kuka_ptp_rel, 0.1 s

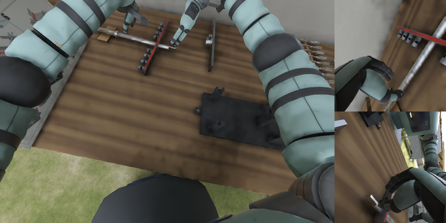R joints 89 45 -39 49 160 -136 -72, 640 -185 64, 21 33 -92, -81 58 2, 26, tips 13 20 105, 18 58 105, 3 59 105. L joints 98 15 -45 54 62 -92 42, 726 -27 67, 16 30 -94, -86 50 1, 32, tips 13 -17 104, 18 -62 105, 3 -61 105. Torso joints 112. Base. Camera 230 -22 387, 40 -17 -90, -24 -97 8

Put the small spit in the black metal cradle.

R: PTP_REL {A1 1.53, A2 -1.79, A3 -0.58, A4 -4.28, A5 0.59, A6 -2.66, A7 -1.82}
R: GRIP(25.6)
L: PTP_REL {A1 0.18, A2 -0.50, A3 -0.16, A4 -1.60, A5 -0.48, A6 1.36, A7 -0.95}
